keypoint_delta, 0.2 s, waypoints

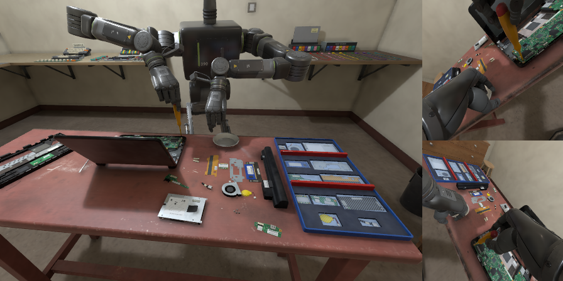R -128 254 623, 12 99 1, 47 -5 -88, 8, tips 15 30 124, 16 61 126, 7 45 63, -10 43 56, -22 41 51. L -4 356 656, 0 100 0, 18 0 98, 9, tips 15 -30 125, 15 -64 126, 6 -43 75, -10 -40 66, -21 -39 60. Base. Camera 399, -1 54 84, 100 2 0

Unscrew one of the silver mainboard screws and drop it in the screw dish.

R501500505508499485486500494t501509498i502490497m500500500r500499501l500500500 L500500500t500500500i500500500m500500500r500501499l500500499 B500500500
